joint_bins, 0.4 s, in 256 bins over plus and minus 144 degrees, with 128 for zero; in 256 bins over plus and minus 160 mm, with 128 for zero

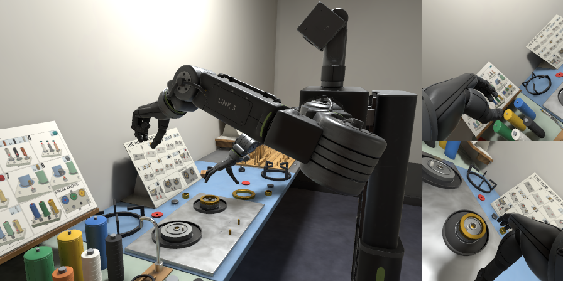R joints 54 65 -83 124 31 -50 56, 454 -193 97, 4 2 -100, 94 34 4, 81, tips 13 -27 94, 18 105 94, 3 104 96, -10 103 94, -24 99 77. L joints 96 103 -75 125 91 -51 11, 439 380 400, 34 -9 -94, -90 24 -35, 22, tips 13 -22 104, 20 -56 105, 5 -56 105, -8 -34 55, -18 -33 50. Torso joints 774. Base. Camera 50 998 555, 35 -91 -21, -94 -35 0

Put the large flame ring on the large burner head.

124 141 127 129 130 141 123 255 127 128 128 128 128 128 128 128 128 128 129 127 128 129 127 128 128 128 128 128 128 128 68 128 128 128 128 128 128 128 128 128 128 128 128 128 128 128 128 128 128 128
